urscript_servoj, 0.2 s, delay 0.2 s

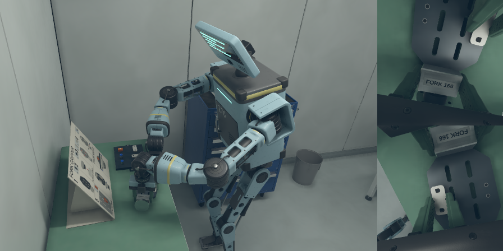R joints 93 -4 -107 63 90 -49 -2, 498 138 29, 11 36 -93, 94 -33 -2, 21. L joints 77 27 -70 68 67 -87 -72, 564 208 30, -1 -2 -100, -94 33 0, 60. Torso joints 496. Camera 734 1199 1008, -30 -81 -51, -95 31 6
servoj([1.6219, -0.0757, -1.8714, 1.1063, 1.5759, -0.8527, -0.0388]) # right
rq_move(207) # right
servoj([1.3432, 0.4690, -1.2295, 1.1832, 1.1757, -1.5252, -1.2585]) # left
rq_move(116) # left
set_torso([0.496])

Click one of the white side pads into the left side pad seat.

servoj([1.6376, -0.0760, -1.8830, 1.1116, 1.6021, -0.8513, -0.0392]) # right
rq_move(255) # right
servoj([1.3470, 0.4642, -1.2339, 1.1809, 1.1735, -1.5356, -1.2538]) # left
rq_move(139) # left
